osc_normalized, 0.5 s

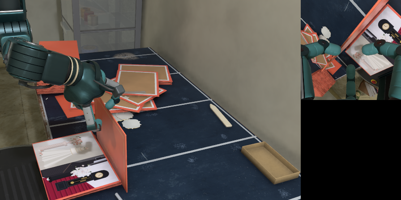R 228 -147 562, 38 21 -90, -92 -2 -40, 44, tips 0 -29 137, 27 15 136, -27 16 136. Camera -8 -776 972, 45 75 -48, 87 -49 6

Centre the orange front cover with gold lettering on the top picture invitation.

[-0.070, 0.007, 0.014, 0.060, -0.135, 0.011, 0.38, 0.000, -0.009, -0.005, 0.000, 0.000, 0.000, 0.000, 0.000, 0.000]
